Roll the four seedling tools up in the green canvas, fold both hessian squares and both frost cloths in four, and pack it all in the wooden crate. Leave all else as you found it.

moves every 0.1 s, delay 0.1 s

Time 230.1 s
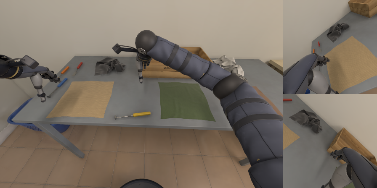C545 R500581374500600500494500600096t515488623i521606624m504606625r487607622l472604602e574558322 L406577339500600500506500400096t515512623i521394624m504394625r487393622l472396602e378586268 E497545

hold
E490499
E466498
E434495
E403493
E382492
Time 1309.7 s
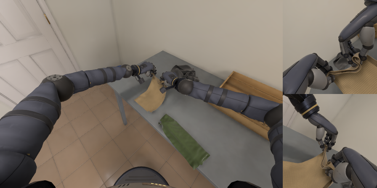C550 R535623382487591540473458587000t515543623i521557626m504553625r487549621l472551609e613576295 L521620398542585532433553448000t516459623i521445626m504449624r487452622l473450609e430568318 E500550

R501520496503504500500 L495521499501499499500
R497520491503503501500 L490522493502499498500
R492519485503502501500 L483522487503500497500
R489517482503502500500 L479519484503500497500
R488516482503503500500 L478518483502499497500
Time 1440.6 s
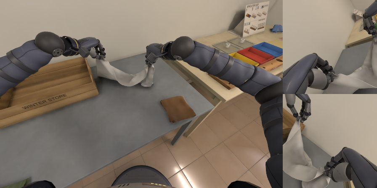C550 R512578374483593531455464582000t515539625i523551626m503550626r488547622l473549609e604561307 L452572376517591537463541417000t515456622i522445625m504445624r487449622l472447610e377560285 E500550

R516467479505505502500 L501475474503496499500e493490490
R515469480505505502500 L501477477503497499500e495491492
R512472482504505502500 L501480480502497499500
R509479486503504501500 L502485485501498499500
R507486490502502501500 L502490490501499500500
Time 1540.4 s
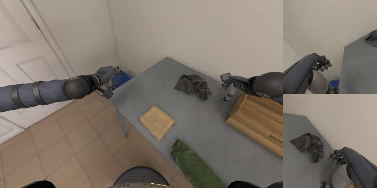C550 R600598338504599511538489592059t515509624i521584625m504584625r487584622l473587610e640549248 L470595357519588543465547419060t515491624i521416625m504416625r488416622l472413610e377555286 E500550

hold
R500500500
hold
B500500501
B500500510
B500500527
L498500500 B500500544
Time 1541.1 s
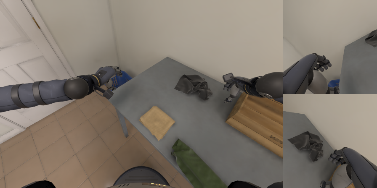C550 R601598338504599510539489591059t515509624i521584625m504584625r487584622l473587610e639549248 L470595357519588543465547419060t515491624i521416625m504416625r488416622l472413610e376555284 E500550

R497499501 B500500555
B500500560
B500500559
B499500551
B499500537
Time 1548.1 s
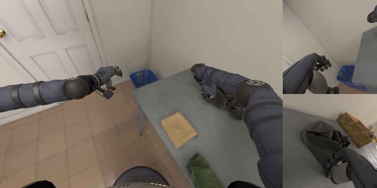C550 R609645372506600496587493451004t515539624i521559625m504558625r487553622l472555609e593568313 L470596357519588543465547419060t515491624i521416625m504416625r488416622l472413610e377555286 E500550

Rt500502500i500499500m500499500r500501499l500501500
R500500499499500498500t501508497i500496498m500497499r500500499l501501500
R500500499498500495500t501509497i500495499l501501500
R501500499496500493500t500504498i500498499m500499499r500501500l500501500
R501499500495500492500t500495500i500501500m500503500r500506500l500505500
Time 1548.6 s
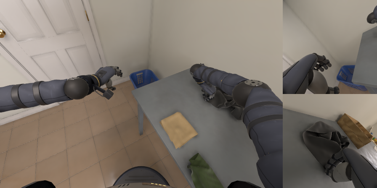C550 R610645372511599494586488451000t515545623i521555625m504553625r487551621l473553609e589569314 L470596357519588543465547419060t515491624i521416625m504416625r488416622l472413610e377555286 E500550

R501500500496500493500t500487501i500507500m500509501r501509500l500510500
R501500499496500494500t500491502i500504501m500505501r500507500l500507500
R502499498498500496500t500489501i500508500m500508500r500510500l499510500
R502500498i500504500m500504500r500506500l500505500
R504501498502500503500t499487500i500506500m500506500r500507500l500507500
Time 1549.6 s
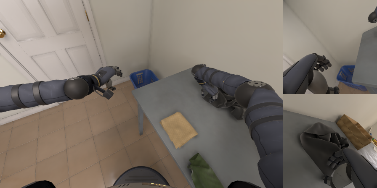C550 R612645371507600496587492451026t515526623i521567625m504567625r487567621l472569609e595568312 L470596357519588543465547419060t515491624i521416625m504416625r488416622l472413610e377555286 E500550

R497502502t501515497i499492498m500496499r500495500l500495500
R497501502t501515496i499492498m500495499r500495500l500495500
R497500502500500499500t501511497m500496499
R498500501i500496499m500496499r500497500l501497500
R498499501499500499500t500504499i500497499r500497500l501497500
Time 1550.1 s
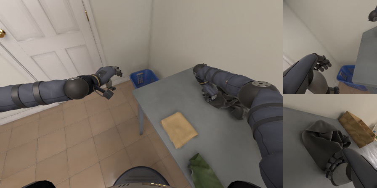C550 R610645372504600498587495451001t516543620i520557623m504561624r488560621l472562609e595568311 L470596356519588543465547419060t515491624i521416625m504416625r488416622l472413610e377555286 E500550

R498499501499500499500t500503499i500496499m500497500r500497500
R498500501t500503499l500498500
R499500500500500499500t500503499i500496499m500498500r500498500l500498500
Rt501504499m500498500r500498500l500498500
Ri500496499
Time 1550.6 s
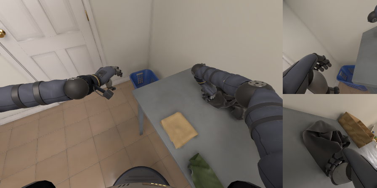C550 R610645372506600497587494451000t516545620i521555623m504557624r488556621l473558609e593568312 L470596356519588543465547419060t515491624i521416625m504416625r488416622l472413610e377555286 E500550

Rt499494504i500501502m500498502r500496500l500495500
Rm500498502r500496500
Rt499496503i500498501m500497501r500495500l500495500
R500500500t500501501i500496500m500495500r500495500l500495500
Rt500503501i500495500m500494500r500496500
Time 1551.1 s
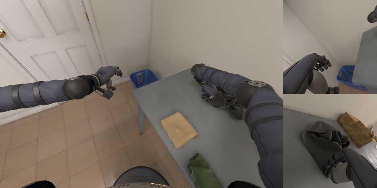C550 R610645372506600497587493451000t515541624i521554625m504553626r487549621l472551609e593568312 L470596357519588543465547419060t515491624i521416625m504416625r488416622l472413610e377555286 E500550

Rt500500501i500499500m500502500r500504500l500501500
R500500500t500495500i500503500m500506500r500508500l500508500
R500499500499500499500t500497499i500500499m500503499r500505500l500505500
R500497500t500491499i500505500m500506500r500507500l500507500
R500494500t500496500i500502500m500502500r500503500
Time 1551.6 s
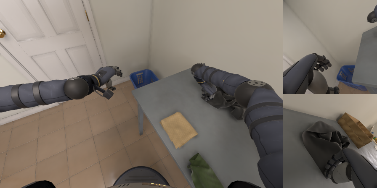C550 R609644372507600496587492451003t515538624i521555625m504556625r487555621l472556609e593568312 L470596356519588543465547419060t515491624i521416625m504416625r488416622l472413610e377555286 E500550

R500491500499500499500t500493500i500507500m500507500r500508500l500506500
R500489500499500498500t500498500i500503500m500503500r500504500l500505500
R500488500499499498500t500494500i500508500m500507500r500507500l500508500
R501486499499498498500t500498500i500503500m500502500r500502500l500504500e505487500
R505482497499494498500t500492500i500508500m500508500r500507500l500508500e515483494
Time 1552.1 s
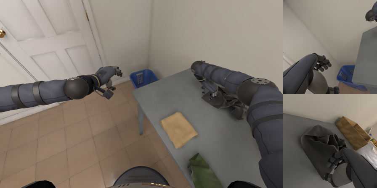C550 R610638372510599495587489453019t515530624i521564625m504564625r487564621l472566609e594564312 L470596356519588543465547419060t515491624i521416625m504416625r488416622l472413610e377555286 E500550

R509477494499489498500t500498500i500502500m500502500r500502500l500502500e525481489
R511476492499485498500t500492500i500507500m500507500r500508500l500508500
R513477491499483498500t500498500i500502500m500502500r500502500l500502500
R514481491499483498500t500494500i500506500m500506500r500506500l500506500
R515484491499483497500t500498500i500502500m500502500r500502500l500502500
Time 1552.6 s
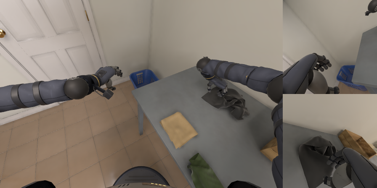C550 R615626368515599496596485476031t515524624i521570625m504570625r487571621l472573610e607555306 L470595357519588543465547419060t515491624i521416625m504416625r488416622l472413610e377555286 E500550

R516487491500483497500t500495500i500504500m500505500r500505500l500504500
R518490491500484498500t501498500i500502500m500502500r500502500
R520493492500484498500t501497500i500503500m500503500r500503500l500503500
R522494492500484497500t500498500i500502500e520492476
R523496493500485497500e519493475
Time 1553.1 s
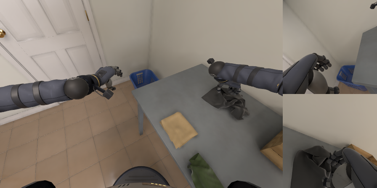C550 R626620364520598501598480507041t515519624i521575625m504575625r487576621l472578610e620549294 L470595357519588543465547419060t515491624i521416625m504416625r488416622l472413610e377555286 E500550

R522496494501486498500e517495476
R518498495501489498500
R513499496500492499500
R507500498500496499500
hold
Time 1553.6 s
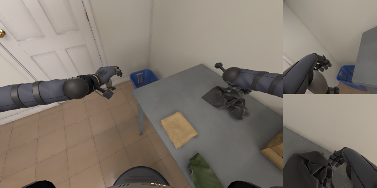C550 R636619361523597507593476528043t515518624i521576625m504576625r487577621l472578610e629547282 L470595357519588543465547419060t515491624i521416625m504416625r488416622l472413610e377555286 E500550

hold
hold
R504502500500499500500i500499500r500499500
R509505500500497500500r500498500l501498500
R513508501501496499500t500505500i500497500m500498500
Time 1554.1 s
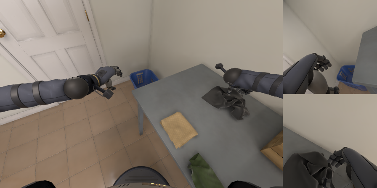C550 R637620361523597507593476529043t515518624i521576625m504576625r487576621l472578610e629547281 L470595357519588543465547419060t515491624i521416625m504416625r488416622l472413610e377555286 E500550

R516510501501495499500t500503500i500497500m500496500r500497500
R517511501501495499500t500503500m500498500l500498500
R517511501501495499500t501508499i500495499m500497499r500497500l500497500
R516510501500495498500t500501500i500499500m500499500
R515510501500495498500t500505499i500496499m500497499l500498500
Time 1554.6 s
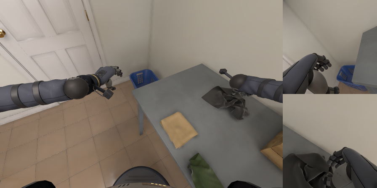C550 R646625362524596510589474537031t515525624i521570625m504572625r487572621l473574610e631549278 L470595356519588543465547419060t515491624i521416625m504416625r488416622l472413610e377555286 E500550

R509511501t499500500i500500501m501500500r500499500
R504511501501498499500t500506499i500497500m500499500
R501511501501498499500t500499500i500501500
R501510501501498500500t500497501i500501500
R501506500
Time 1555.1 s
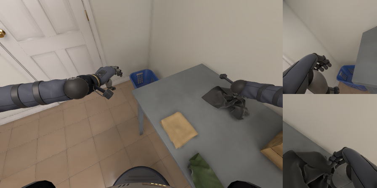C550 R650632363526596513586471542029t515526624i521569625m504571625r487571621l473573610e631552278 L470595356519588543465547419060t515491624i521416625m504416625r488416622l472413610e377555286 E500550

hold
hold
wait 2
R502503501498500503500i500499500m500499500r500499500l500499500
R503505501496500506500t500502500i500498500m500497500r500497500l500497500e499498502
R503504501496499507500t501505499i500498499m500499500r500494500l500494500e499496503
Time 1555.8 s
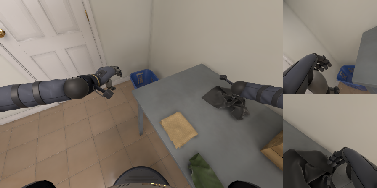C550 R650634363522597511587475543031t515524624i521570625m504570625r487570621l473573610e631552278 L470595357519588543465547419060t515491624i521416625m504416625r488416622l472413610e377555286 E500550

R502502501497500507500t500503500i500497500m500498500r500497500l500498500
R500500500t500502500i500499500m501500500r500496500l500496500
R498500500t500507498i500496499m500498499
R498500500t501515496i500492498m500496499r500497500l500496500
R498500499501499499500t501514496i500492498m500496499
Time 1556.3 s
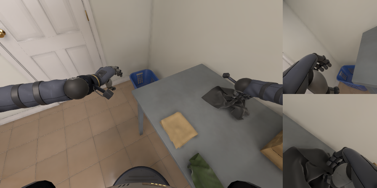C550 R650635363515599507588483544023t515529624i521566625m504568625r487564621l472567610e631552279 L470595357519588543465547419060t515491624i521416625m504416625r488416622l472413610e377555286 E500550

R498499499501499497500m500497500r500498500
R499499499502500497500t500505499i500497500m500497500r500498500l500498500
R499499500502500497500i500497500m500497500r500497500l500497500
R499499499501500497500t500503500m500497500
R499500499501500498500t500503500i500497500m500497500r500497500l500497500
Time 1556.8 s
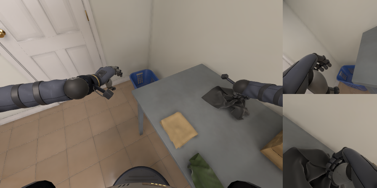C550 R650634363520598510587478544000t516544620i521557623m504562624r487560621l472562610e631552278 L470595357519588543465547419060t515491624i521416625m504416625r488416622l472413610e377555286 E500550

Rt500503499i500497499r500497500
R500500500500500499500t500504499i500496499m500497500r500497500l500497500
Ri500496499r500497500l500497500
hold
Rt501504499i499495499m500498500r500498500l500498499
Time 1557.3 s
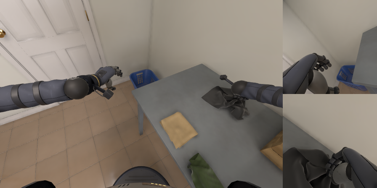C550 R650634363522597511587476544000t516546620i521555624m504558624r487556622l472558610e631552278 L470595356519588543465547419060t515491624i521416625m504416625r488416622l472413610e377555286 E500550

Rt501505499
R500499499501500499500t501505498i500495498m500498499r500499500l500499500
R500499499502500497500i500494498m500498499r500499500l500499500
R500500499502501495500t501501500i500497499m500499500r500501500l500501500
R499500499503500494500t500492503i500503501m500503501r500506500l500506500
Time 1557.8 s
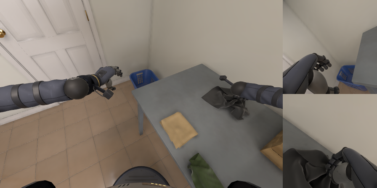C550 R650634363526596513586471543000t515546621i521555624m504556624r487554622l472556609e631553279 L470595357519588543465547419060t515491624i521416625m504416625r488416622l472413610e377555286 E500550

R499499500503500494500t500486503i500507501m500506501r500508500l500508500
R499498499503500494500r500507500l500507500
R498498499504500493500t499489501i500507500m500506500r500507500l500507500
R497499498504500491500t500495500i500504500m500504500r500504500l500504500
R496499498504500491500t500493500i500506500m500506500r500506500l500506500
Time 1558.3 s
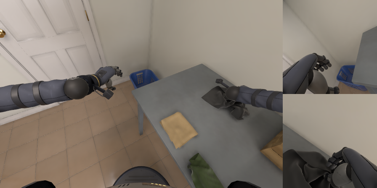C550 R649633363539590519580457541019t515530624i521564625m504564625r487565621l472567609e630554280 L470595357519588543465547419060t515491624i521416625m504416625r488416622l472413610e377555286 E500550

R497499498505500491500r500504500
R498499497504500492500t500494500i500505500m500505500r500505500l500505500
R498499498503500493500i500504500m500504500r500504500l500504500e499508500
R498499499503500495500t500497500i500504500m500503500
R499500499502500496500
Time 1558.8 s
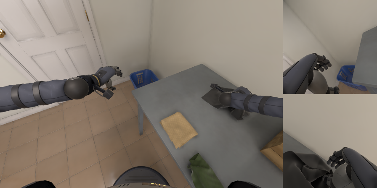C550 R648632362551582526574443537033t515523624i521571625m504571625r487572622l472574609e629558281 L470596357519588543465547419060t515491624i521416625m504416625r488416622l472413610e377555286 E500550

Rr500501500
hold
hold
R502501500502500497500i500501500r500498500l501499500
R503501501504500493500t500504500i500499500m500499500r500495500l501495500
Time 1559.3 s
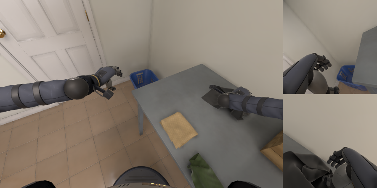C550 R649632362554580527571440536035t515522624i521573625m504572625r487573622l472574609e629559282 L470596357519588543465547419060t515491624i521416625m504416625r488416622l472413610e377555286 E500550

R505502502505500490500t500501500i500498500m500498500r500498500l500499500
R505502503506500489500t500502500i500499500m500499500r500497500l500497500e494514506
R506501502504500492500t501507499i500496500m500498500r500497500l500498500e496512503
R507500502502500496500t500499500i500500501m500501500l500497500
R506500503501500498500t500504500i500498500m500498500r500498500l500497500
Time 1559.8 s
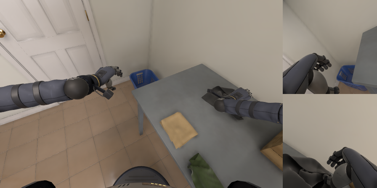C550 R652632363565569533561427531027t516527623i521570625m504570625r487567622l473570609e626564284 L470596356519588543465547419060t515491624i521416625m504416625r488416622l472413610e377555286 E500550

R505500503t499498501r500502500l500501500
R504499503500500499500t500503500i500497499m500499500r500498500l500498500
R504499502t500498500i500501500r500501500l500502500
R502500500i500500501m500500501r500502500l500502500
hold
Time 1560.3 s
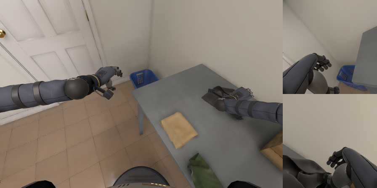C550 R655632365566567533560426531027t515527624i521569625m504569625r487567622l472569609e626564285 L470596356519588543465547419060t515491624i521416625m504416625r488416622l472413610e377555286 E500550

Ri500499500m500499500
hold
Rt500502501i500498500m500498500r500498500l500499500
R500500500t500503500i500496500m500498500r500493500l500493500
R501501501500500501500t500502500m500497500r500497500l500497500
R501501501499500503500t500503499r500494500l500494500
R501501501498500504500t500508498i500496499m500498499
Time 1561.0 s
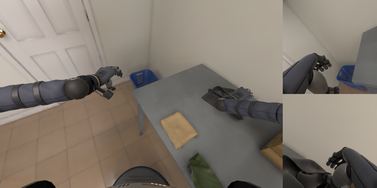C550 R655633365566568533561427531023t515528624i521565626m504566625r487564622l472566609e626564285 L470596357519588543465547419060t515491624i521416625m504416625r488416622l472413610e377555286 E500550

R501501501498500504500t500503500i500496500m500495500r500497500l500497500
R500501500498500504500t500501501i500495500r500496500l500496500
R499501500498500504500t500500501i500496500m500496500
R499501499499500503500t500503501i500495500m500495500r500495500l500495500
R499501499499500503500t500504500i500495500m500495500r500494500l501495500
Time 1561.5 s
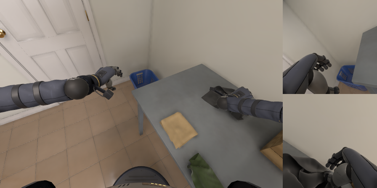C550 R655634365560574530566433533012t515532624i521558625m504560625r487558622l472560609e627563283 L470596357519588543465547419060t515491624i521416625m504416625r488416622l472413610e377555286 E500550

R499500499498500503500t500505500i500495500m500495500r500494500l501495500
Rt500505500i500495500m500495500r500494500l500495500
R500500500t500505500i500495500m500495500r500494500l500495500
Rt500505500i500494499m500495500l500495500
Rt500506500m500495500
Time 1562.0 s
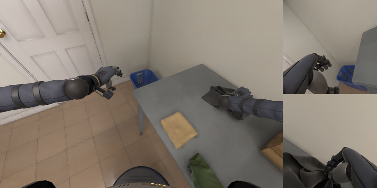C550 R654634365558577529568436534000t515538625i521552626m504552626r487549622l472552609e627562282 L470596357519588543465547419060t515491624i521416625m504416625r488416622l472413610e377555286 E500550

Rt500507499m500495499
Rt500507498i499495498m500498499
Rt501514495i499491497m500497498
R498496500t502520492i498488495m501495497
R497491500500500501500t502521492i498487495m501494497
R495485501500499501500
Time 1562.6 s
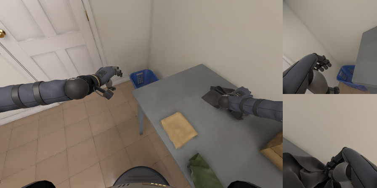C550 R654633365558577529568436535000t515540625i521551626m504549626r487547622l472549609e628562282 L470596356519588543465547419060t515491624i521416625m504416625r488416622l472413610e377555286 E500550

R493481501
R492479501500498501500
R491477502499498501500
R490475501499498501500e505488493 L500500499
R488473501500497501500e505486493 L499499498499500499500t500501500m500499500r500499500
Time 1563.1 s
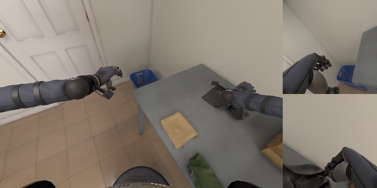C550 R649622366555578530568437537000t515540625i520550626m504549626r487547622l472549609e631556278 L470596356519588543465547419060t515491624i521416625m504416625r488416622l472413610e377555286 E500550

R487471501500495501500 L499498495497500497500
R486469501499493501500 L499497493496500496500i500499500r500499500l500499500
R485466501499492500500 L498497491496500495500r500499500
R484465501500491500500 L498497489495501493500t500501500i500498500m500499500r500499500l500499500
R482464501500491501500 L498497489494501492500r500499500
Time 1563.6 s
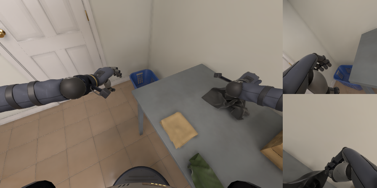C550 R641604366550579535564439546000t514540625i520550626m504549626r487547622l472549609e635550270 L469595353525589537468544416061t515491624i521415625m504415625r487414622l472412610e374554282 E500550

R481464501500491501500 L498497489493500492500t500502500m500499500r500499500l501499500
R481464502500490501500 L500497489493500493500m500499500r500499500
R481466502499490501500 L501497491494500493500i500499500m500499500r500499500
R480468502499491500500e502492492 L503497493495500493500m500499500r500499500
R480469502500492500500e501491495 L504498494496500493500t500501500m500499500r500499500l499498499
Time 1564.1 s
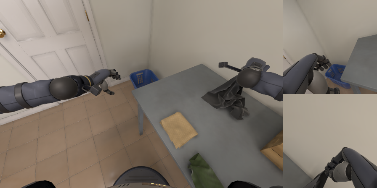C550 R632586367543580542557440556000t514540625i520550626m504549626r487547622l472549609e637548264 L470593347537589527473538412064t515493624i521414625m504414625r487413622l473412610e372554278 E500550

R479469504500491501500 L504498495496500494500
R478470504500491501500 L505498496496500494500t500501500i500499500m500499500r500499500
R477470504500491500500 L507498497496499494500
R476470505500491500500 L508499498496499494500t500501500i500499500m500499500r500499500l499496499
R475470505500491500500 L509499498496499493500
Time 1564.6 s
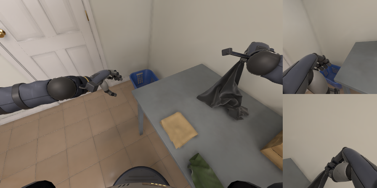C550 R619569369535580549547440565000t514540625i520550625m504549626r487547622l472549609e637544262 L473592344548585521478534409066t515494624i521413625m504412625r487412622l473414610e372554277 E500550

R475472505500491500500 L508498498496499493500t500501500i500499500m500499500r500499500l500496499
R475472505500490500500 L508498498496499494500
R475472505501490500500 L509499499496499494500t500501500m500499500r500499500
R475473505501491500500e496487507 L510499499497499493500
R475474505500491500500 L510499499497499494500
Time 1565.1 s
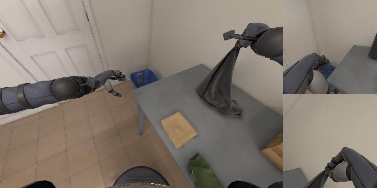C550 R605553372526580554534440572000t514540625i520550625m504549626r487547622l472549609e636540266 L478591343558580515484529406068t515495624i521412625m504411625r487411622l473410609e373556279 E500550

R474474505500491500500 L509500498497499494500
R475476505500492500500 L508500498497498494500
R476477504500492500500 L509500498497499494500
R475477503501492501500 L509500498498499494500
R476479503501492501500 L508501498498499495500
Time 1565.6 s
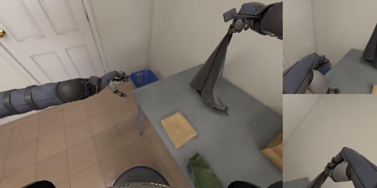C550 R589538375515580558520440577000t514540625i520550625m504549626r487547622l472549609e632532272 L485591342568573512490525404069t515495624i521412625m504411625r487411622l473410609e375561282 E500550

R476479503500492500500 L508500498498499495500e503504504
R476479504500492500500 L508500499498499494500e503503504
R476480504501492500500 L508500499498500494500e504507503
R475481503501493500500 L508501498499500495500e504511502
R475481503501493500500 L509501498499499495500e504510503
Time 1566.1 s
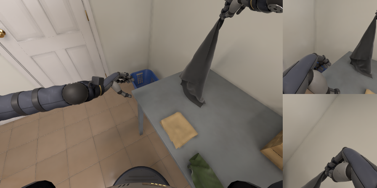C550 R575527377506580560509439579000t514540625i520550625m504549626r487547622l472549609e628527278 L489590341575566510494523403069t515495624i521412625m504411625r487411622l473410609e377564283 E500550

R476482502501492500500 L509501498499499494500
R477483502501493500500 L508500499499500494500
R478485502500493500500e491488507 L508501499499500495500
R480487502500494500500 L507500499499500496500
R485490501501496500500 L506500499499500497500
